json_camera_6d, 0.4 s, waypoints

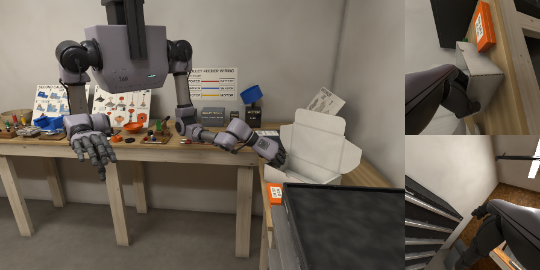R -247 86 639, 42 85 -31, 42 -49 -76, 96, tips 15 -12 123, 26 105 124, 5 106 125, -16 106 122, -40 102 103. L 306 116 1049, 60 51 62, -57 -27 77, 16, tips 15 -31 124, 22 -62 125, 5 -61 125, -12 -60 122, -31 -61 110. Base. Camera 535, -2 -94 -35
{"right": {"position": [-0.247, 0.086, 0.639], "rotation": [0.800, -0.189, 0.569, 0.425, -0.492, -0.760], "gripper": 0.096, "thumb": [0.015, -0.012, 0.123], "index": [0.026, 0.105, 0.124], "middle": [0.005, 0.106, 0.125], "ring": [-0.016, 0.106, 0.122], "little": [-0.040, 0.102, 0.103]}, "left": {"position": [0.306, 0.116, 1.049], "rotation": [-0.563, 0.816, -0.129, -0.572, -0.272, 0.774], "gripper": 0.016, "thumb": [0.015, -0.031, 0.124], "index": [0.022, -0.062, 0.125], "middle": [0.005, -0.061, 0.125], "ring": [-0.012, -0.060, 0.122], "little": [-0.031, -0.061, 0.110]}, "base": [0.000, 0.000, 0.000]}

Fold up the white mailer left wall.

{"right": {"position": [-0.247, 0.086, 0.639], "rotation": [0.800, -0.189, 0.569, 0.425, -0.492, -0.760], "gripper": 0.096, "thumb": [0.015, -0.012, 0.123], "index": [0.026, 0.105, 0.124], "middle": [0.005, 0.106, 0.125], "ring": [-0.016, 0.106, 0.122], "little": [-0.040, 0.102, 0.103]}, "left": {"position": [0.306, 0.116, 1.049], "rotation": [-0.560, 0.818, -0.134, -0.579, -0.270, 0.769], "gripper": 0.004, "thumb": [0.015, -0.037, 0.124], "index": [0.022, -0.057, 0.125], "middle": [0.005, -0.056, 0.125], "ring": [-0.012, -0.056, 0.122], "little": [-0.030, -0.057, 0.109]}, "base": [0.000, 0.000, 0.000]}
